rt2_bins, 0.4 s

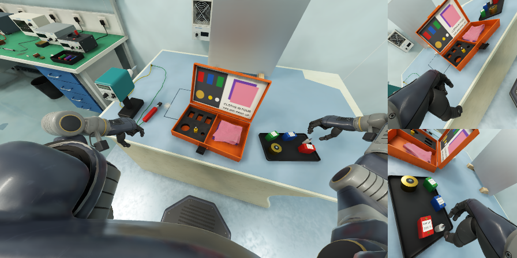R 592 -454 89, 0 -1 -100, 62 79 0, 34, tips 15 22 125, 24 71 126, 6 71 126, -10 41 66, -21 39 59. L 298 338 143, 0 0 -100, -90 43 0, 33, tips 15 -14 124, 15 -80 126, 7 -44 74, -10 -40 66, -22 -39 59. Base. Camera 101 20 615, 55 16 -82, 28 -96 0

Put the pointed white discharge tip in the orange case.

0 125 129 111 128 128 128 196 128 133 128 128 122 128 128 123 128 128 128 128 128 128 128 128 128 128 128 128 128 165 128 128 128 128 128 128 128 128 128 128 128 128 128 128 128 128 128 128
